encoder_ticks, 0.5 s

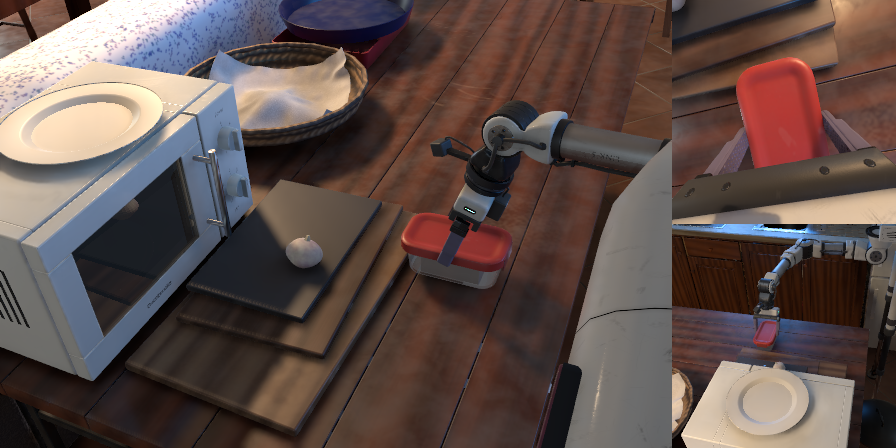R joints 1 91 -94 79 -84 69 -12, 702 447 845, -1 31 -95, 100 0 -1, 97. Torso joints 594. Camera -158 212 1561, 70 37 -61, 42 -91 -6
2054,3087,977,2952,1098,2828,1913,97,594

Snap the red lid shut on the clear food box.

2054,3091,979,2953,1101,2832,1914,110,594
